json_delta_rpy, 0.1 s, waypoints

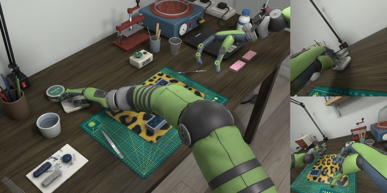R 628 -281 893, 1 77 -64, 100 -1 0, 59, tips 15 4 146, 23 78 144, 6 78 144. L 906 63 739, 49 26 -83, -74 -39 -55, 15, tips 24 -85 132, 23 -101 143, 5 -128 143. Camera 234 444 1475, 51 -53 -67, -73 -68 -1

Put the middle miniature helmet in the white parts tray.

{"right": {"position": {"x": -0.3, "y": 0.0, "z": 0.1}, "rotation": {"roll": -0.2, "pitch": 0.2, "yaw": 0.0}, "thumb": {"thumb_x": -0.1, "thumb_y": 0.5, "thumb_z": -0.3}, "index": {"index_x": 0.0, "index_y": 0.3, "index_z": -0.5}, "middle": {"middle_x": 0.0, "middle_y": 0.3, "middle_z": -0.2}}, "left": {"position": {"x": -3.2, "y": -1.6, "z": 19.0}, "rotation": {"roll": 0.2, "pitch": -0.5, "yaw": -0.1}, "thumb": {"thumb_x": 0.0, "thumb_y": 0.9, "thumb_z": 1.3}, "index": {"index_x": 0.0, "index_y": 0.2, "index_z": 0.0}, "middle": {"middle_x": 0.0, "middle_y": -0.2, "middle_z": 0.0}}}
